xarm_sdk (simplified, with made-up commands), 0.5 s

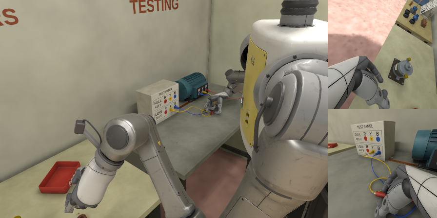R 201 -693 6, 14 59 -80, 97 -22 0, 8, tips 17 33 122, 18 68 124, 7 47 80, -11 43 71. L 543 185 225, 72 -39 -57, 1 -82 58, 9, tips 17 -33 122, 18 -69 123, 7 -47 80, -11 -44 71. Base. Camera 216 548 649, 20 -87 -45, -98 -20 -4
right.set_servo_cartesian([200.5, -693.0, 6.3, 180.0, -37.2, 77.1])
right.set_gripper_position(68)
right.move_thumb(16.8, 33.1, 122.4)
right.move_index(18.1, 68.4, 123.6)
right.move_middle(7.2, 46.9, 80.1)
right.move_ring(-11.0, 43.4, 71.4)
left.set_servo_cartesian([542.7, 185.2, 225.1, 134.6, -35.9, 31.4])
left.set_gripper_position(76)
left.move_thumb(16.7, -32.7, 122.2)
left.move_index(18.3, -69.1, 123.4)
left.move_middle(7.1, -47.3, 79.8)
left.move_ring(-11.2, -43.8, 71.0)
base.move(0.0, 0.0, 0.0)

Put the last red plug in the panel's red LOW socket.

right.set_servo_cartesian([196.4, -692.2, 3.1, 180.0, -37.1, 77.1])
right.set_gripper_position(70)
right.move_thumb(16.7, 33.3, 122.3)
right.move_index(17.5, 68.4, 124.2)
right.move_middle(7.1, 47.0, 80.3)
right.move_ring(-10.9, 43.5, 71.5)
left.set_servo_cartesian([542.5, 185.4, 225.1, 134.6, -35.9, 31.4])
left.set_gripper_position(78)
left.move_thumb(16.6, -32.9, 122.1)
left.move_index(17.7, -68.9, 123.2)
left.move_middle(7.1, -47.7, 79.4)
left.move_ring(-11.2, -43.7, 71.1)
